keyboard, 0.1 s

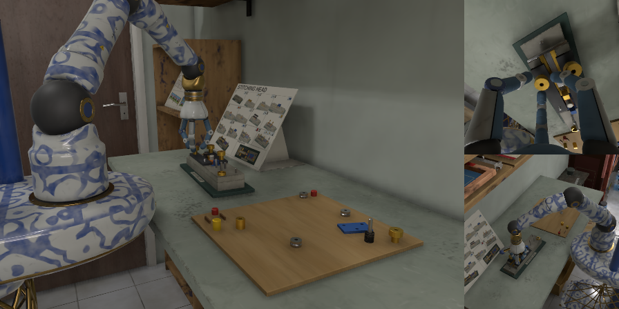R -124 263 1186, -1 100 1, 82 1 -57, 35, tips 0 -26 147, 22 13 147, -22 13 147. Base. Camera 351, 0 24 97, 100 1 0

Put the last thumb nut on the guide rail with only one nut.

> r1 thumb 0 1 -1 index -2 -1 -1 middle 1 0 -1
